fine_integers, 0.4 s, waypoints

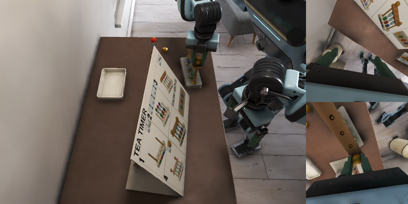R 459 1 155, 0 0 -100, -85 52 0, 25. L 494 337 208, 0 0 -100, 0 -100 0, 110. Base. Camera 847 589 809, -19 -56 -80, -94 33 -1
45879,55,15508,15332,-27378,8,2476,49434,33726,20761,31415,13,-2,11000,0,0,0

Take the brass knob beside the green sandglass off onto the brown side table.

48255,-3433,17884,10885,-29428,16,1575,49422,33725,20748,31416,13,-10,11000,1,8,2
